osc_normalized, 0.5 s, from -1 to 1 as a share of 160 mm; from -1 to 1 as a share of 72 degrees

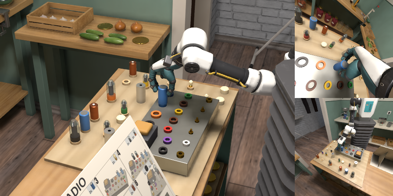R 432 -305 121, -1 0 -100, 74 -67 -1, 35, tips 14 22 124, 23 72 125, 6 72 125, -10 41 61, -21 39 56. Base. Camera 518 946 882, -2 -84 -53, -100 3 0

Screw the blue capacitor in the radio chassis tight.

[0.004, -0.001, -0.001, 0.000, -0.002, 0.751, 0.27, 0.007, -0.002, 0.000, 0.000, 0.000, 0.000, 0.000, 0.000, 0.000, 0.000, 0.001, 0.011, -0.002, -0.001, 0.014, 0.000, 0.000, 0.000]
